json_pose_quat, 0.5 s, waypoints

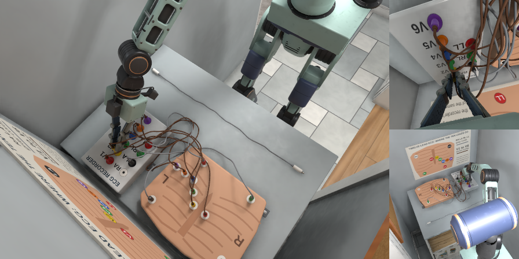R 750 -209 91, 58 -1 -82, 2 100 1, 11. Base. Camera 800 171 828, -28 -28 -92, -61 79 -5
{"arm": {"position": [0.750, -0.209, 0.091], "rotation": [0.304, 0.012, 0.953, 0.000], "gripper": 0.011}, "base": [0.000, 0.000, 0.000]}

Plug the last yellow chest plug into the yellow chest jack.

{"arm": {"position": [0.750, -0.209, 0.077], "rotation": [0.304, 0.008, 0.953, -0.003], "gripper": 0.000}, "base": [-0.001, 0.000, 0.000]}
